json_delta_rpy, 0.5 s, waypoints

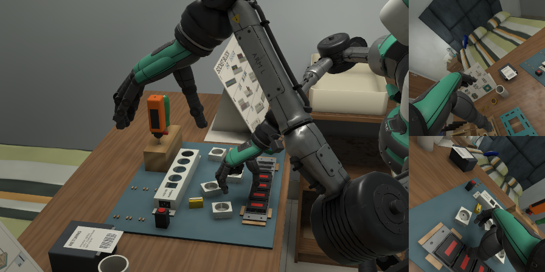R 440 -133 63, 0 0 -100, 98 18 0, 60, tips 15 9 124, 24 84 125, 6 84 125, -10 41 66, -21 40 59. L 496 299 462, 1 -1 -100, -100 0 -1, 96, tips 15 12 123, 21 -106 124, 4 -106 125, -13 -107 122, -28 -104 102. Base. Camera 287 948 775, 20 -87 -45, -98 -20 -3

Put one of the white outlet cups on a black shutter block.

{"right": {"position": {"x": 78.3, "y": -38.8, "z": -3.2}, "rotation": {"roll": -0.3, "pitch": -0.6, "yaw": 18.2}, "thumb": {"thumb_x": 0.1, "thumb_y": -0.5, "thumb_z": 0.0}, "index": {"index_x": 0.0, "index_y": 0.6, "index_z": 0.0}, "middle": {"middle_x": 0.0, "middle_y": -0.1, "middle_z": 0.0}, "ring": {"ring_x": 0.0, "ring_y": 0.0, "ring_z": -0.2}, "little": {"little_x": -0.1, "little_y": -1.0, "little_z": 0.9}}, "left": {"position": {"x": 0.3, "y": 0.1, "z": 0.0}}, "base": {"forward": 0.0, "left": 0.1, "turn_left": 0.0}}
